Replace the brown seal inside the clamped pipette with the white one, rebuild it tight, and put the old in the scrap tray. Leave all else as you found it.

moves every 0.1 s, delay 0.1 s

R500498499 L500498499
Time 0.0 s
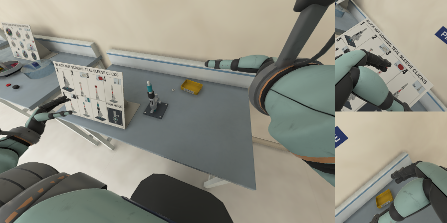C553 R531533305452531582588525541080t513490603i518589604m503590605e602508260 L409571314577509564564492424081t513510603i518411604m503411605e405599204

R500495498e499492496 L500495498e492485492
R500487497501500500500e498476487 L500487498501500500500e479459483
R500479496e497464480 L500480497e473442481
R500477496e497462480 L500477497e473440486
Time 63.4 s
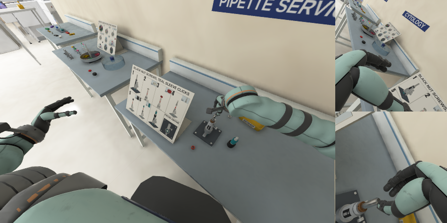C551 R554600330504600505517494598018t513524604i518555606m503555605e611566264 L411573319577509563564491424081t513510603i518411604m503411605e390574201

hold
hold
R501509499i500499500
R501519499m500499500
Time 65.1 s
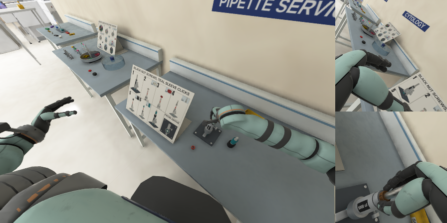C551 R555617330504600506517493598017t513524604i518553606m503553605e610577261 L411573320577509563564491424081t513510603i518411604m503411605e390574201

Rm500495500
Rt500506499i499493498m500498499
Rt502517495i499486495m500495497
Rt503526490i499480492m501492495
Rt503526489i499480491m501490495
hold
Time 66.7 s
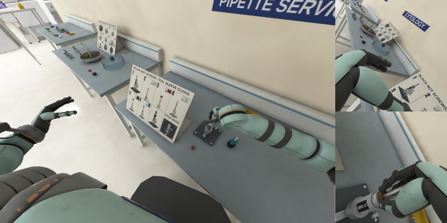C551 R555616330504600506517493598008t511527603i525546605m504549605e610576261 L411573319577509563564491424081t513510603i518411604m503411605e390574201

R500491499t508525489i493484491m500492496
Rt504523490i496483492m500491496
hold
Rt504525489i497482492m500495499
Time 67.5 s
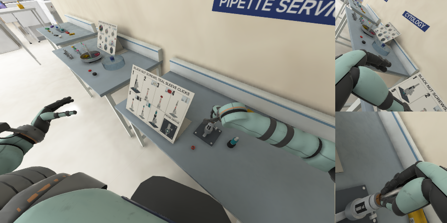C551 R554614330504600506517493598001t511530603i518545605m503544604e610575261 L411573319577509563564491424081t513510603i518411604m503411605e390574201

Rt501499500i503501500m500501499
R501499498t501499499i502502499m500502499
R500502498t501498499i501502499m500503499
R500504499t501496500i501506500m500507501
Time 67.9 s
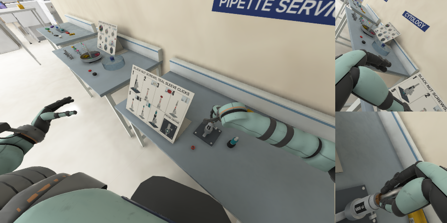C551 R554614330504600506517493598005t511528604i520547605m503545603e610575261 L411573320577509563564491424081t513510603i518411604m503411605e390574201

R500505499t501495501i499508500m500509502
R501506499i499509501m501510503
Rt501496501i497506500m501511504
R500504499t500499501i498497500m500503504
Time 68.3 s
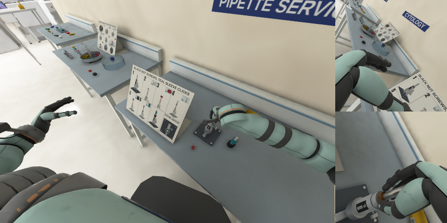C551 R555616330505600506517493598013t512525604i520553605m503548602e610577261 L411573320577509563564491424081t513510603i518411604m503411605e390575201

hold
R500504500
Rm500501503
Ri500501500m500501504
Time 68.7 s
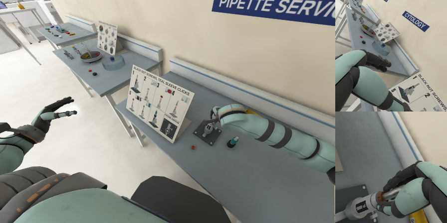C551 R555616331505600507517492598014t513523605i518552605m504547602e610577261 L411573320577509563564491424081t513510603i518411604m503411605e390575201

hold
Rm500501503
Rm500500503
hold
hold
Rm500499503
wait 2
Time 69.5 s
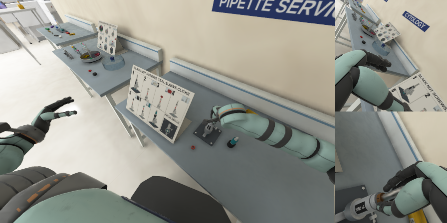C551 R555615331505600507517492598014t512522605i518553605m504545603e610576261 L411573320577509563564491424081t513510603i518411604m503411605e390575201

Rm500498502
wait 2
Rm500497501
Rt502517495i499491497m500498499
Rt503530488i499483493m500494497
Rt504536483i499479491m501492496
Rt503527488i499487494m501493497
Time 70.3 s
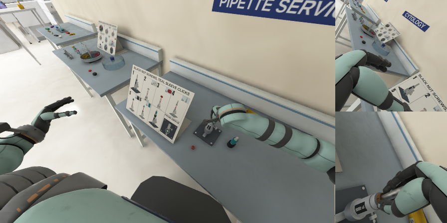C551 R555615331505600507517492598006t513527604i517548604m503544603e610576261 L411573320577509563564491424081t513510603i518411604m503411605e390575201

hold
Rt503524488i500485493
Rt503525487i501484493
Rt503526486i501483492
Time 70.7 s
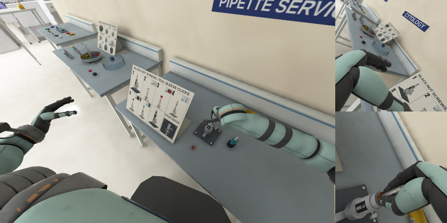C551 R555615331505600507517492598002t514531603i516549604m504544603e610576261 L411573320577509563564492424081t513510603i518411604m503411605e390574201

R499505499t501514495i499491497m500496499
R499503499499500500500t499500500i497500500m500499500
R499501500t500499500i497502500m500501500
R499499500t500498500i499502500m500502500
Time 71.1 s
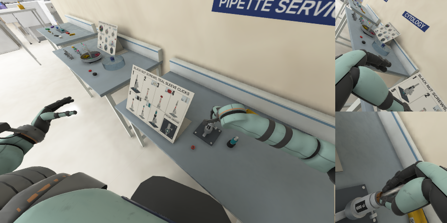C550 R555615331505600507517492598003t514531603i518549604m505544603e610576261 L411573320577509563564492424081t513510603i518411604m503411605e390574201

R500498499t500498500i499503500m500502500
R500497499t500498500i499503500m500503500
R500496499t500498500
Ri499500500m500503500
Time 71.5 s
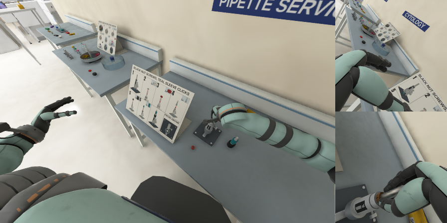C551 R555615330505600506517493598008t514528603i517551604m505546604e610576261 L411573319577509563564491424081t513510603i518411604m503411605e390574201

R500498499i500498500m500501500
Rt500499500i500498500m500503500
Rt500498501i501501501m500504501
Rm499505501
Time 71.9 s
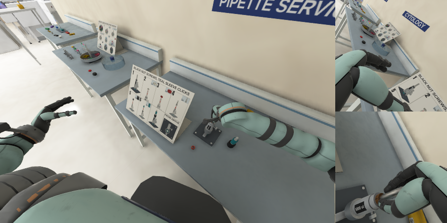C551 R554614330505600506517493598011t513526603i516551604m505550603e610576261 L411573319577509563564491424081t513510603i518411604m503411605e390574201

Rt499498501i501503501
Rt499493500i501507500m499508501
Ri501507500
R500500498t500495500
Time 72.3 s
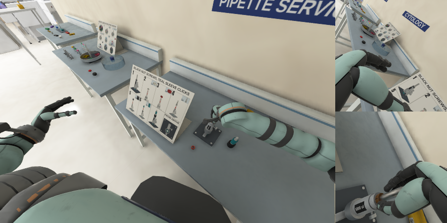C551 R554614330505600506517493598021t513522604i517556605m504556605e610576261 L411573320577509563564491424081t513510603i518411604m503411605e390574201

R500501498
R501501499
R501501499
R500501499t500505500i500495500m500495500
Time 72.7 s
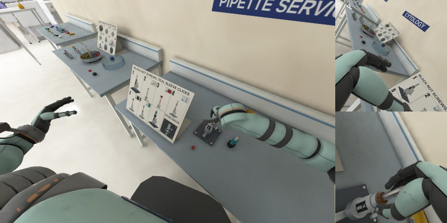C551 R554615330505600506517493598029t513519604i518560605m503560605e610576261 L411573320577509563564491424081t513510603i518411604m503411605e390574201

R500501499
R501501499t500505500m500495500
R501501499t500504499m500499499
Rt501513496i500492497m500496498
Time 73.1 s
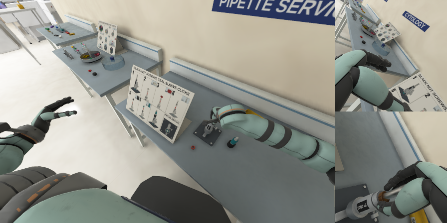C551 R555616330505600506517493598019t513523604i518555605m504555605e610577261 L411573320577509563564491424081t513510603i518411604m503411605e390574201

R500500499t500501500i500499500m500499500
Rt501509498i500494499m500497500
Rt501516495i499490497m500495499
Rt502517494i499488496
Rt501514496i499490497
Rt500509497i500493498m500498499
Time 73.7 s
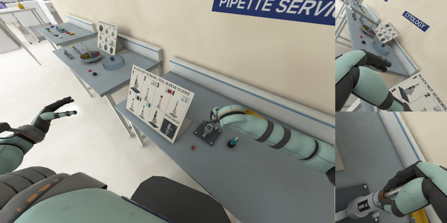C551 R554617330505600506517493598012t513528603i517552605m503552604e610577261 L411573320577509563564491424081t513510603i518411604m503411605e390574201

R501500500500500502500t500505499i500496499m500499500
R501500500500500504500t500503499i500497499m500500501
R502500500499500506500t500502500i500498500
R502501500499499507500t500501500i500499500m500501501
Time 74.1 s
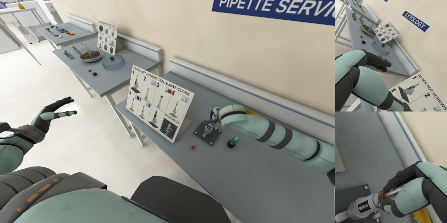C551 R554617330501600506517494598013t513526604i518553605m503552605e610577260 L411573320577509563564491424081t513510603i518411604m503411605e390574201

R502501500499499505500t500501500
Rt500501500i500500499m500502501
hold
Rt500505499i500498500
Rt501516495i500492498m500499500
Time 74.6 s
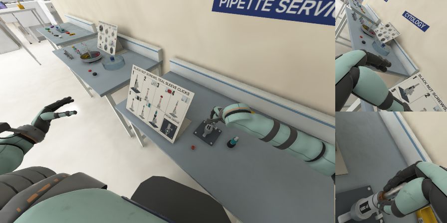C551 R555617331495600505517496599015t513524605i518553604m503551604e612577259 L411573320577509563564491424081t513510603i518411604m503411605e390574201

Rt503527488i499484494m500495498
Rt504533483i499479491m501491496
hold
Ri500479491m501491497
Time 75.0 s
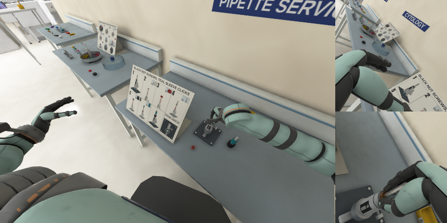C551 R555617331495600505517496599011t514528604i517552605m503551604e612577259 L411573320577509563564491424081t513510603i518411604m503411605e390574201

Rt503531484i501478490
hold
hold
R501501500499501499500t502533482i501477489m501490496
R501500500499501497500t503534481
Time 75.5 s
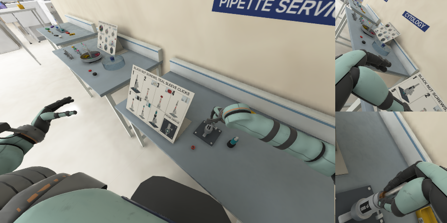C551 R555617331495600505517496599011t514528604i516551605m503551604e612577259 L411573320577509563564491424081t513510603i518411604m503411605e390574201

R500498500499500496500
R500495500499500497500
R501493500m500489495
R501491500500500499500
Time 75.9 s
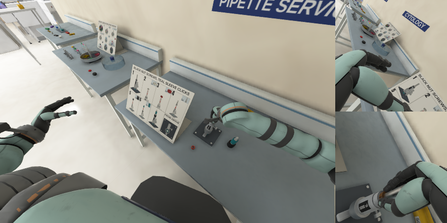C551 R554616330500600503517497598010t514528604i517551605m504551605e610576260 L411573319577509563564491424081t513510603i518411604m503411605e390574201

hold
Rt504530483
Rt504528484i500482491
Rt503527485i500483491m501492495
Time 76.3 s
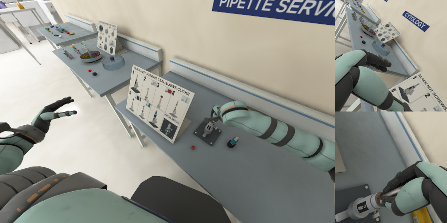C551 R554615330501600503517497598005t514531603i517548604m503549604e610576261 L411573319577509563564491424081t513510603i518411604m503411605e390574201

Rt503526487i500484492m501492496
Rt501519492i501489495m501496498
R501498499t499502499i502500499m500504500
Rt498491501i502509501m500509501
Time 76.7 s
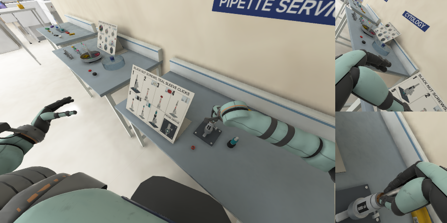C551 R554615330501600503517497598006t515531603i516549604m504549604e610576261 L411573320577509563564491424081t513510603i518411604m503411605e390574201

R501499500t498489501i501511501m500510501
Rt498488501i501511502m500507501
R501499499501500499500t499493501i501504501
Rt500498500
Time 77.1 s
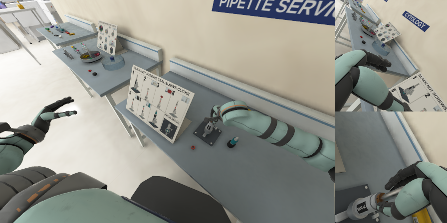C551 R555615331501600503517496598026t513520604i518559605m504559605e610576261 L411573320577509563564491424081t513510603i518411604m503411605e390574201

R500499498501500499500i500499500
R500499498501500498500
R500499498502500498500t500503500i500497500m500497500
R500500499t500505499i500496499m500498499
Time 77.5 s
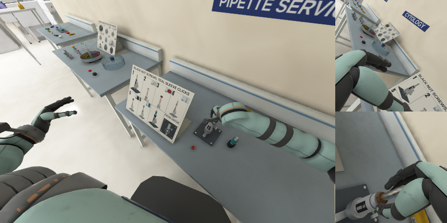C551 R555615330503600505517495598027t513519604i518559605m504559605e610576261 L411573320577509563564491424081t513510603i518411604m503411605e390574201

R500502499t501517496i499489497m500494498
R500502499500500499500t500502500i500498500m500498500
R500502499t501509498i500494499m500497499
R501502500t502515495i500491497m500496499
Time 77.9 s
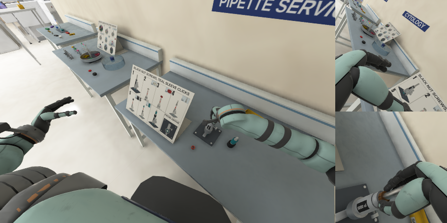C551 R554616330505600506517493598016t513525603i518553605m504555604e610577261 L411573320577509563564491424081t513510603i518411604m503411605e390574201

R501502500t502514496
R501502500t501512497i499492498
R501502500t501509497i499494498m500499500
Rt500506499i500496500m500500501
Rt500503500i500497500m500501501
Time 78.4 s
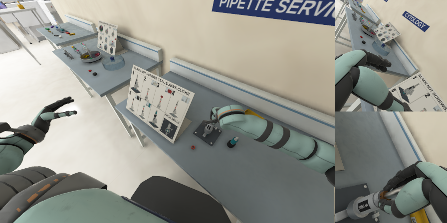C551 R555617331505600506517493598014t513525604i518553605m504552604e610577261 L411573320577509563564491424081t513510603i518411604m503411605e390574201

Rt500501500i500499500m500501501
R501502500t500501500m500502501
Rt500503499i500498499m500501500
Rt501515495i500490496m500498499
Rt503528488i499482492m500493497
Rt504533482i499478489m500490496
hold
Rt504532483i499476489m501491496
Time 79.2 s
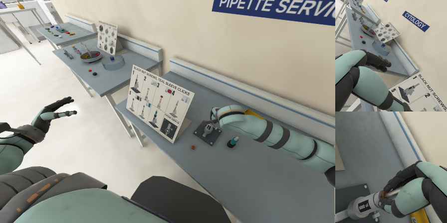C551 R554617330505600506517493598011t513528603i517552604m503551603e610577261 L411573320577509563564491424081t513510603i518411604m503411605e390574201

Rm501490496
hold
hold
hold
R502500500
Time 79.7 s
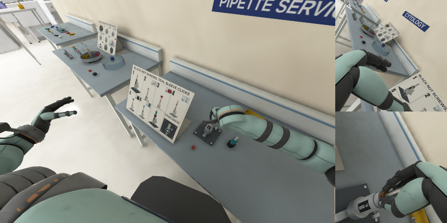C551 R555617331505600506517493598010t514528603i519551605m503550604e610577261 L411573320577509563564491424081t513510603i518411604m503411605e390574201

R502497500
R502496500
R502494500
hold
hold
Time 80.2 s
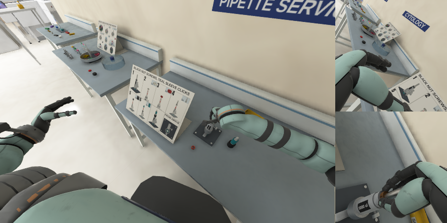C551 R554617330505600506517494598009t514528603i519550605m503550604e610577261 L411573319577509563564491424081t513510603i518411604m503411605e390574201

hold
R502494499
R502492499
hold
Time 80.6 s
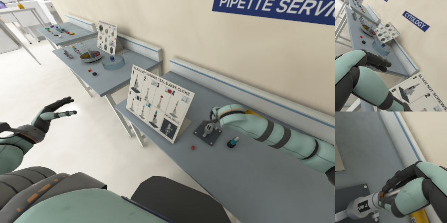C551 R554617330505600506517494598009t514528603i519550605m503551604e610577261 L411573319577509563564491424081t513510603i518411604m503411605e390574201

R502494500501500500500
hold
hold
R502493500
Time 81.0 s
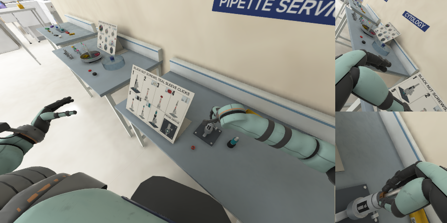C551 R554616330505600506517493598009t514528603i519550605m503551604e610577261 L411573319577509563564491424081t513510603i518411604m503411605e390574201

R502492500
R502491499
R502491499
Rt502531483m501489494
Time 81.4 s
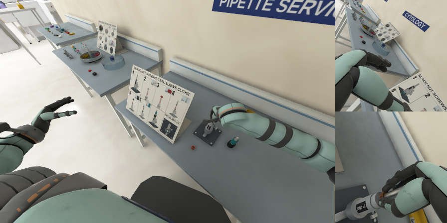C551 R554615330505600506517493598009t514528603i519550605m503551604e610576261 L411573319577509563564491424081t513510603i518411604m503411605e390574201

hold
hold
R502497500t501517493i498489495m501494497
R502498500t501500500i500499500m501500500
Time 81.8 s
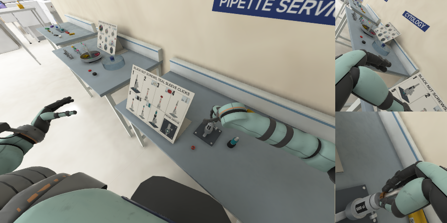C551 R554614330505600506517493598009t513528603i519550604m503551604e610576261 L411573319577509563564491424081t513510603i518411604m503411605e390574201

R502498500t501499500i500501500m500501500
Rt501499500i500501500m500502500
R501500499t500500499i500502500m499502500
R500501498t499500501i498501501m500498501
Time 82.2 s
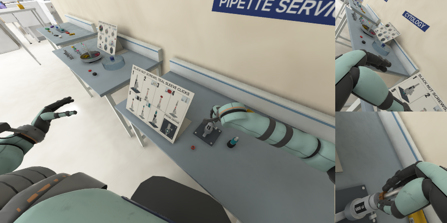C551 R554615330505600506517493598015t514525604i520552605m503552604e610576261 L411573320577509563564491424081t513510603i518411604m503411605e390574201

Rt499499501i498501500m501496501
Rt499498501
Rt500502499i499496499m501499499
Rt501509498i500493498m500498498
Rt501516495i500488496m500496497
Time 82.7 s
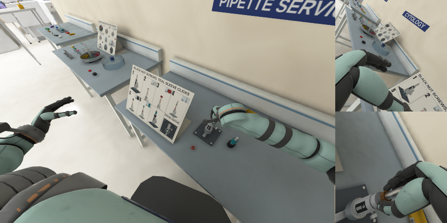C551 R554615330505600506517493598015t513524604i518553605m504551605e610576261 L411573319577509563564491424081t513510603i518411604m503411605e390574201

Rm500495498
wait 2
R501496499
R501495499
R500494499t501514496i498489497m500495498
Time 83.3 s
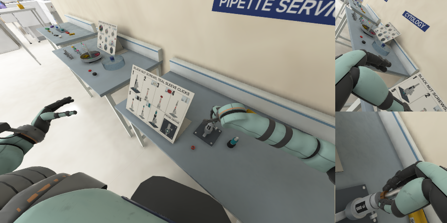C551 R554615330505600506517493598012t513527604i519551605m503551605e610576261 L411573319577509563564491424081t513510603i518411604m503411605e390574201

R500492499t501517494i498487495m500494497
R500490499t501519493i498486495m501493497
R501490498t502520492i499486494
Rt502522492i499485494m501492497
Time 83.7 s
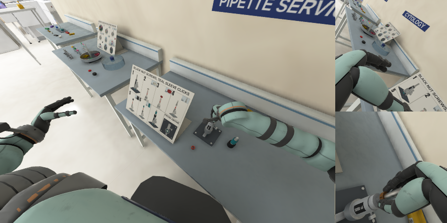C551 R554613330505600506517493598011t513526604i517551605m503550605e610575261 L411573319577509563564491424081t513510603i518411604m503411605e390574201

hold
hold
hold
R501493498
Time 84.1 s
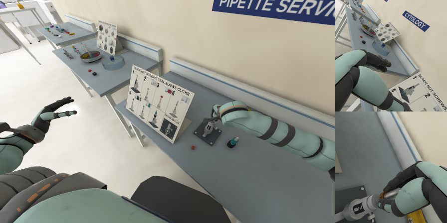C551 R554613330505600506517493598011t513526604i516551605m504550605e610575261 L411573319577509563564491424081t513510603i518411604m503411605e390574200

R501491498
R500488499
R500486498
R500485498
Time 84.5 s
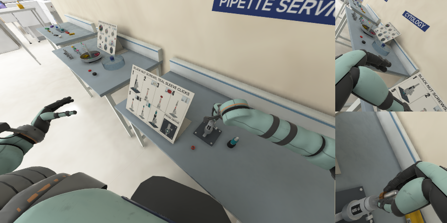C551 R554610330505600506517493598011t514526604i516551605m504550605e610574262 L411573319577509563564491424081t513510603i518411604m503411605e390574200

R501486498
R501490498
Rt500522491i501484494
hold
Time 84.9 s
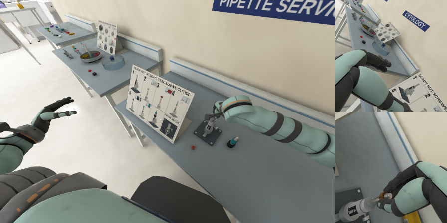C551 R554607330505600506517493598011t514526604i516551605m504550605e611572262 L411573319577509563564491424081t513510603i518411604m503411605e390574200

hold
R500494499
R500491499
R501488499
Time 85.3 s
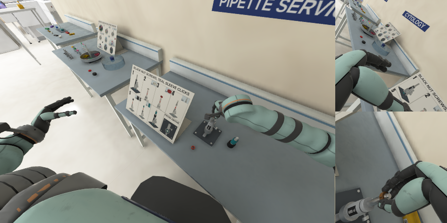C551 R554606330505600506517493598010t512527604i519550605m504550606e610572262 L411573319577509563564491424081t513510603i518411604m503411605e390574201

R501485498t501519493i498488495m500493497
R501479498t501516494i498490496m500495497
R503472499500501501500t501513496i498492497m500496498
R519479503500504503500t502511497i498494498
